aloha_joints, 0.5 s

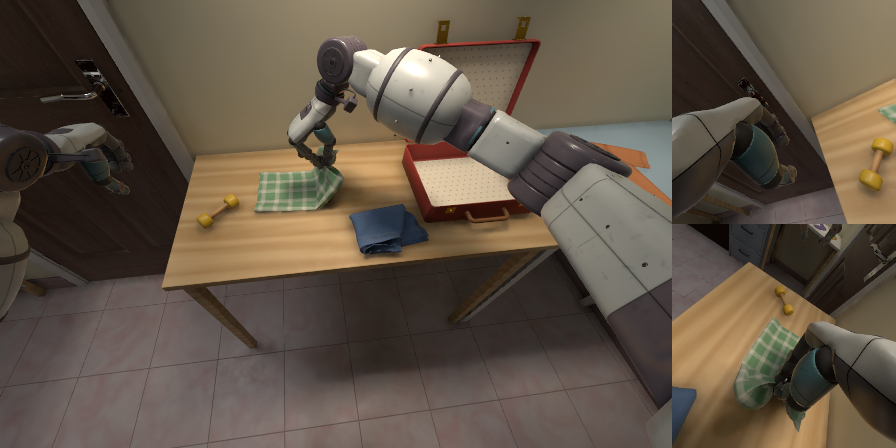R joints 94 26 -66 82 82 -80 -38, 775 -20 105, -1 -22 -97, 4 97 -22, 0, tips 21 38 152, 29 55 152, 7 53 151. L joints 41 47 -1 124 30 -84 34, 686 405 185, 20 4 -98, -96 -18 -20, 41, tips 22 -27 153, 29 -88 155, 6 -88 155. Torso joints 436. Base. Head -6 54. Camera 209 -8 601, 59 -6 -81, -10 -99 0
[0.718, 0.827, -0.026, 2.166, 0.518, -1.461, 0.586, 0.34, 0.022, -0.027, 0.153, 0.029, -0.088, 0.155, 0.006, -0.088, 0.155, 1.634, 0.461, -1.152, 1.433, 1.430, -1.399, -0.665, 0.00, 0.021, 0.038, 0.152, 0.029, 0.055, 0.152, 0.007, 0.053, 0.151, 0.436, 0.000, 0.000, 0.000, -0.104, 0.942]

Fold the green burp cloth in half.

[0.718, 0.827, -0.025, 2.166, 0.518, -1.461, 0.586, 0.34, 0.022, -0.027, 0.153, 0.030, -0.089, 0.155, 0.006, -0.088, 0.155, 1.687, 0.368, -1.217, 1.380, 1.357, -1.469, -0.595, 0.00, 0.025, 0.067, 0.141, 0.028, 0.038, 0.144, 0.007, 0.050, 0.148, 0.436, 0.000, 0.000, 0.000, -0.105, 0.942]
